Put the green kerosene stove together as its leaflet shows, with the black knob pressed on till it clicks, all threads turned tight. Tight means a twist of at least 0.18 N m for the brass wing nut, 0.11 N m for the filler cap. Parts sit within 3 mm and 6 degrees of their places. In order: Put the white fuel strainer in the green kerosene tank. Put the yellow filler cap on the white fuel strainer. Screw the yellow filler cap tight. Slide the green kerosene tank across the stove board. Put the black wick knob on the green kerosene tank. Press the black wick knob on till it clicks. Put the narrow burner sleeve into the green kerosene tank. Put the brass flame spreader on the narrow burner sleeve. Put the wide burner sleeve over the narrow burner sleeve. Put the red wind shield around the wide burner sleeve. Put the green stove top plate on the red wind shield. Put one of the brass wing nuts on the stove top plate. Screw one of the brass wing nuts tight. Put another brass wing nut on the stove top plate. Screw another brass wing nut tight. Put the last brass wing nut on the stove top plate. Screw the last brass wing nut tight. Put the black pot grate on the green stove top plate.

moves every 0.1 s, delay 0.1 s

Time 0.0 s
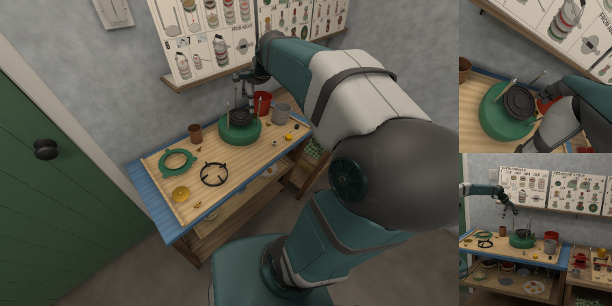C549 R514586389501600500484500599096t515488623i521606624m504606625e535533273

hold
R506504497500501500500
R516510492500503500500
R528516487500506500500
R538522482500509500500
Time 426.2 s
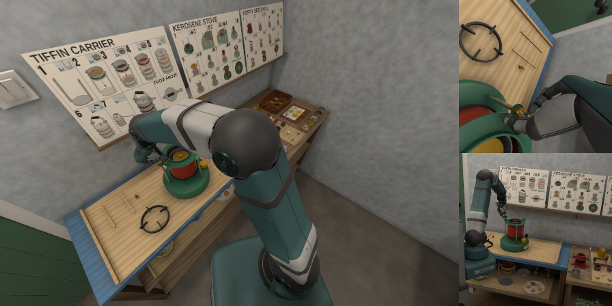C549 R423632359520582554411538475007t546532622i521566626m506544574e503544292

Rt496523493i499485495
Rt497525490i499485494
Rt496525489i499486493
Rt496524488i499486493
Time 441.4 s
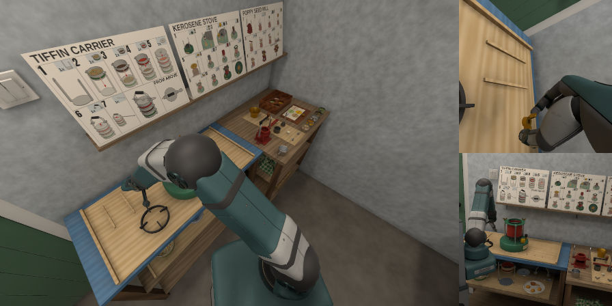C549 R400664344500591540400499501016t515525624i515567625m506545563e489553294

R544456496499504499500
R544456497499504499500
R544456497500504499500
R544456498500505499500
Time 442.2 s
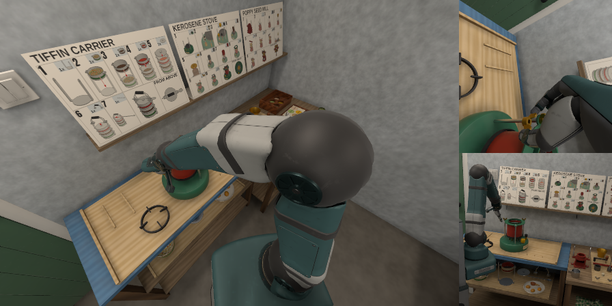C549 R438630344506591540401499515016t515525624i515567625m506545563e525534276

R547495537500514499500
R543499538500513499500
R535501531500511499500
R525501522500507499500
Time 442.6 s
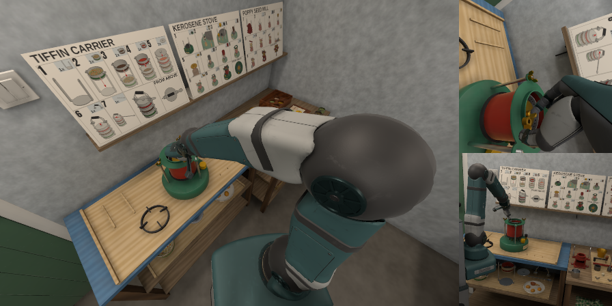C549 R455628358513592538406500533016t515525624i515567625m506545563e529534276

R514501513500504500500
hold
R503500503
hold
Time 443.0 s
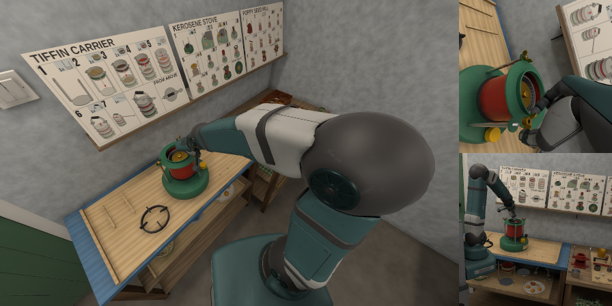C549 R460629362515592537408500538016t515525624i515567625m506545563e529534276

hold
hold
R501502500500501500500
R502504500499502501500
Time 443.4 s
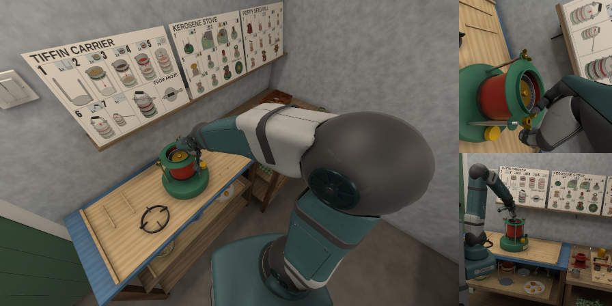C549 R461629362515592537408500539016t515525624i515567625m506545563e529534276

R502505500
R501504500
hold
hold
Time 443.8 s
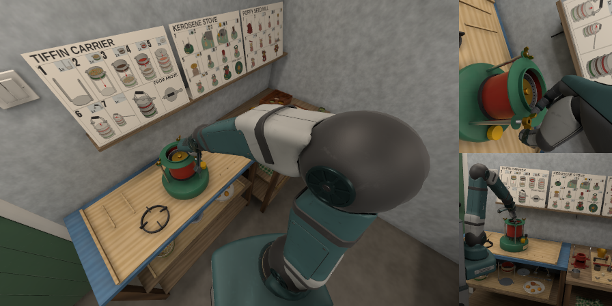C549 R461630362515592536408499540016t515525624i515567625m506545563e529534277

hold
R500500499
hold
R500502499
R500503500
R500503500
R500502500
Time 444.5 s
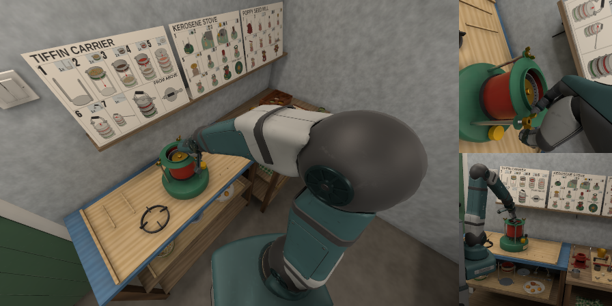C549 R461631362515592536408499540016t515525624i515567625m506545563e528534277

hold
R500501501
hold
R501500500
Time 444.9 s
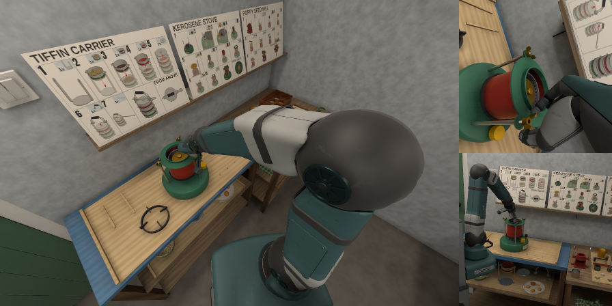C549 R461632362515592536408499540016t515525624i515567625m506545563e528534278

hold
R501500499
hold
R500500499
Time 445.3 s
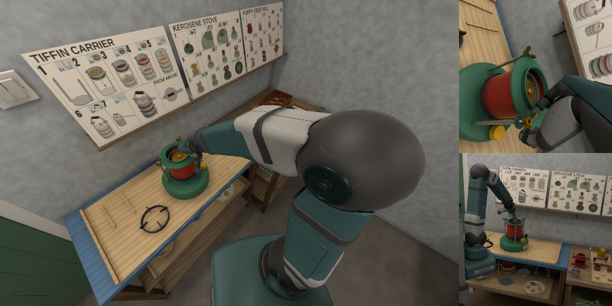C549 R461632362515592536408499540016t515525624i515568625m506545563e528534277

hold
R499501500
hold
hold
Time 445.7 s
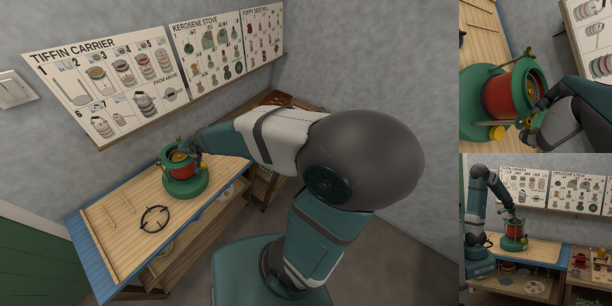C549 R461632362515592536408499540016t515525624i515568625m506545563e528534278

hold
R501500500
hold
hold
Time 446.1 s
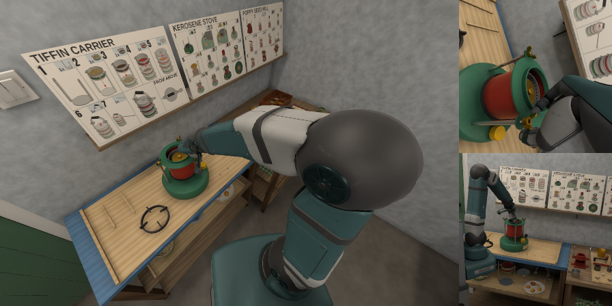C549 R461632362515592536408499540016t515525624i515568625m506545563e528534278

hold
R500502500
R500504500
hold
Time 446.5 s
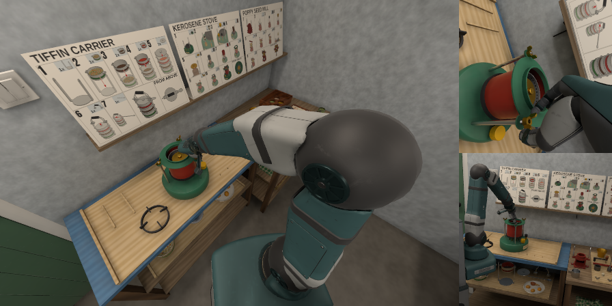C549 R461633362515592536408499540016t515525624i515568625m506545563e528534278

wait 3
Rt500505499i501494499
Rt501500500i500499500
Rt500498500i500502500
Rt500496500i500504500
Rt500492500i500508500m500499503
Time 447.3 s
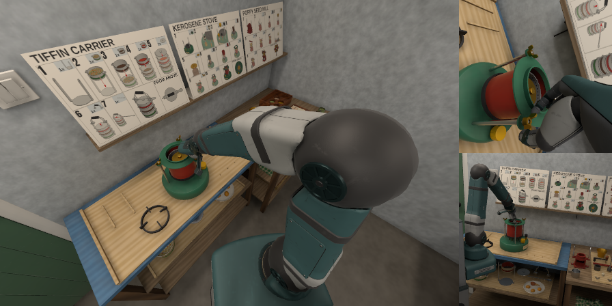C549 R461633362515592536408499540019t514523624i515570625m506545563e528534278

Ri500508500m500499507
Ri500505500m500498507
Rm500499507
Rt501500500m500500505
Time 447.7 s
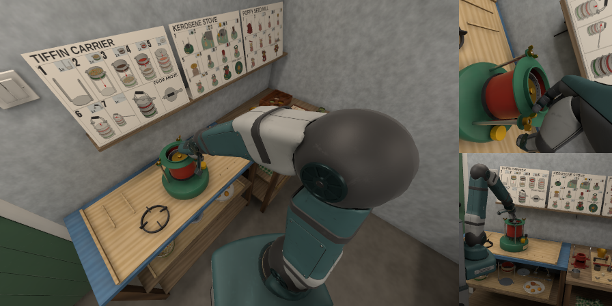C549 R461633362515592536408499540028t514516624i515576625m506543569e528534278

Ri501503500
Rm500501502
hold
Ri500503500
Ri500504500
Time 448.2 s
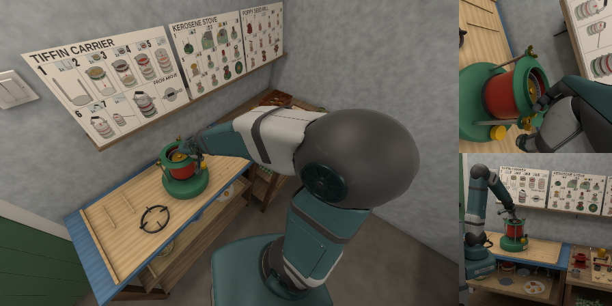C549 R461633362515592536408499540028t515517624i515576625m506544574e528534278

hold
R500496500499502501500
R501487499498504502500
R505484497496509507500
R510488494494517513500i500499500
R513494492491523518500i500498500
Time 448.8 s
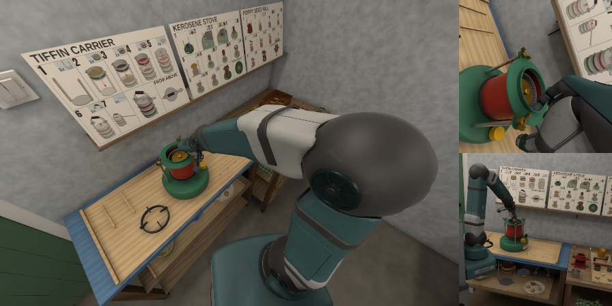C549 R462629361511595530413495549030t515517624i515580625m506544574e531534274

R515496491490525520500
R514497491492522518500
R511498493494516514500
R507499497496510508500
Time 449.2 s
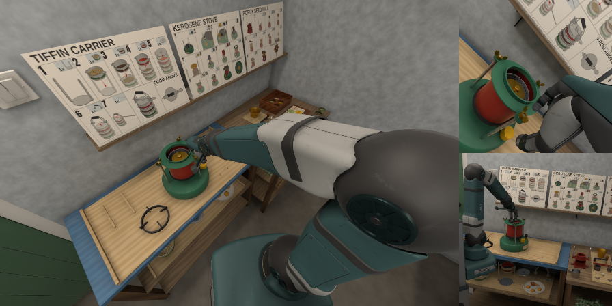C549 R467627356493598517437482576029t515517624i515578625m506544574e536533267

R503500499498504503500
hold
R500500500500500500500
hold
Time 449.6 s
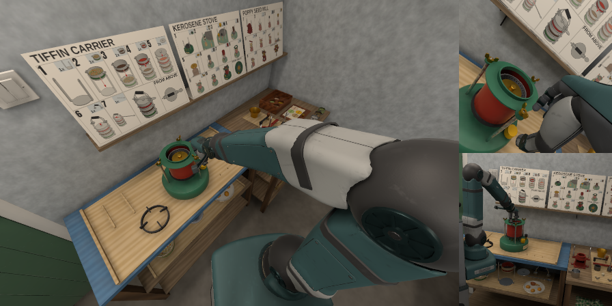C549 R468627356489598515443481580029t515517624i515578625m506544574e537533266

hold
Rt500515500i505490500
Rt499517499
Rt502527493
Rt503526491i502497500
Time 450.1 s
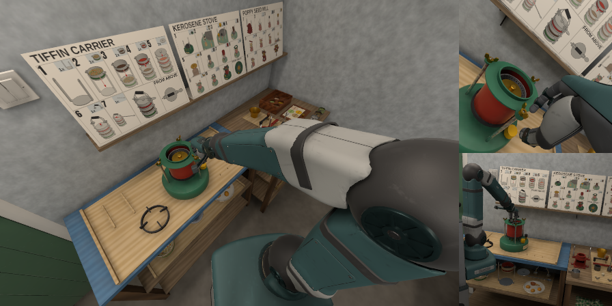C549 R468627356489598515443481580008t515534623i520569625m506544574e537533267

Rt504525490
Rt504519492
Rt503516492i500499500
Rt503514492
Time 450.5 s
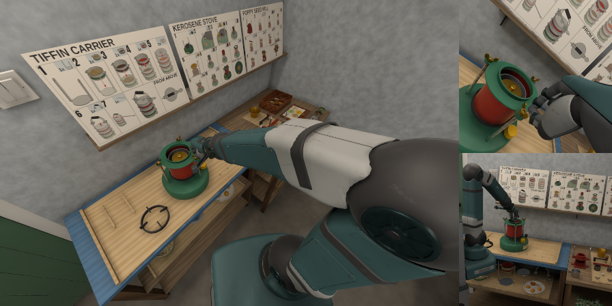C549 R468627356489598515443481580000t520560612i521568625m506544574e537533267

Rt502510494
hold
Rt501506497
Rt501505497
R499500500
R493504500500498500500
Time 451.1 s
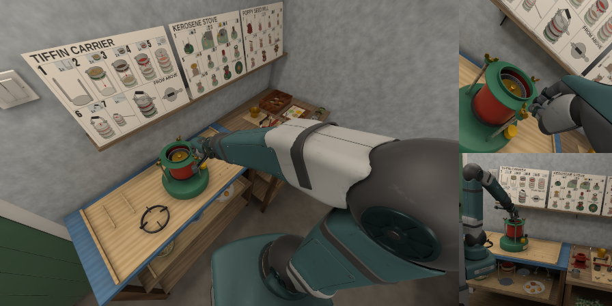C549 R468627356489598515443481580000t521565611i521570626m506544574e537533267

R487509499500497500500
R488513499
R494514500
R496509503
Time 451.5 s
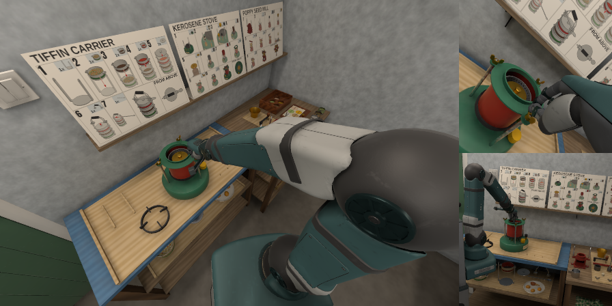C549 R464631355489598515440482578000t521565611i521570626m506544574e534533271

R494503508
R495501511
R499500511500501500500
R503499511501502500500i500496499
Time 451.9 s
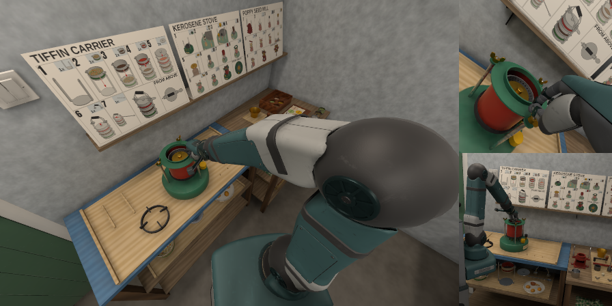C549 R462633359489598515441482578000t521565611i521570626m506544574e531534275

R507500510500503500500
R509500508500503500500i499497499
R511500505500503500500i499496499
R513500501i498493499
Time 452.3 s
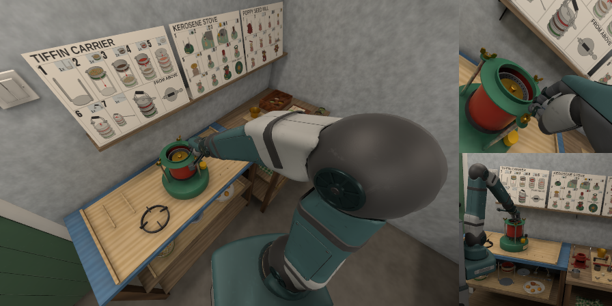C549 R465633362489598515443481580000t521566610i522570626m506544574e531534275

R513500498500502500500i498490499
R511500494
R509500492i499489498
R506500490t501505496i500487497
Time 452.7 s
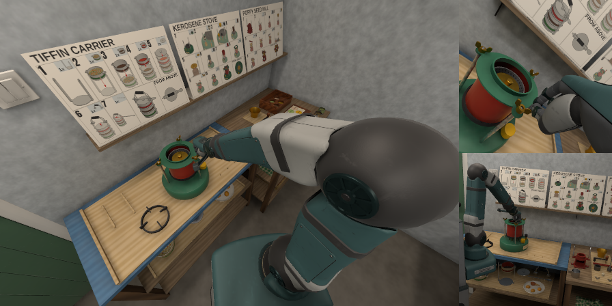C549 R469633361489598515445481582000t521565611i520570626m506544574e533533272

R503500488500499500500i501486497
R498500488500498500500i501490497
R495500489500497500500t501505496i500496498
R492500493500497500500i500498499
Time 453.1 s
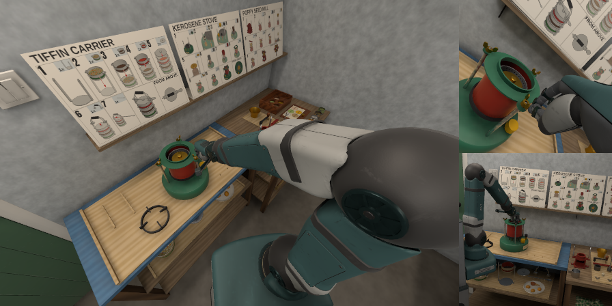C549 R469633356489598515444481581000t521565611i521568626m506544574e535533269

R489500495500497500500t501505497i500498500
R487500498500497500500
R487500501i501495500
R488500505i501492499
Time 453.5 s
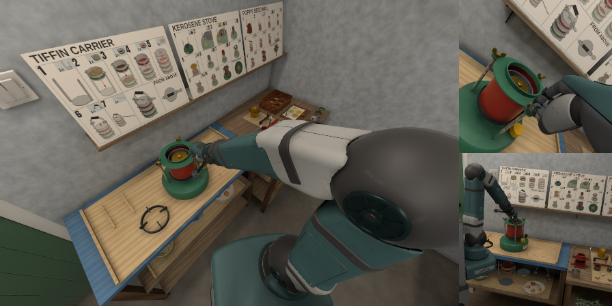C549 R466633355489598515441481578000t521565611i521570626m506544574e534533271

R490500508t501505496
R493500511i500493498
R496500512500501500500i499496499
R501500511500502500500i499498499
